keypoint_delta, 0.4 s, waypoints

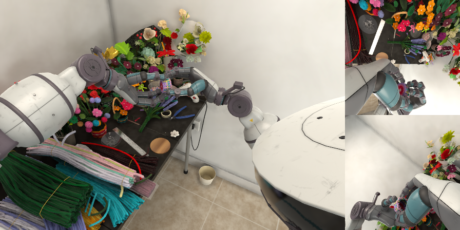R -5 489 674, -96 0 -29, -28 -21 94, 41, tips 22 27 153, 30 87 154, 6 88 155. L -32 489 671, 96 0 29, 2 -100 -8, 43, tips 22 -27 154, 30 -90 155, 5 -91 155. Camera 750, 1 68 73, 100 -1 0

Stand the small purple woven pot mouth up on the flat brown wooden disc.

R519492498500538519506546489t500508499i500495499m500496499 L464479490513524487485556491t500510499i500490500m500490499
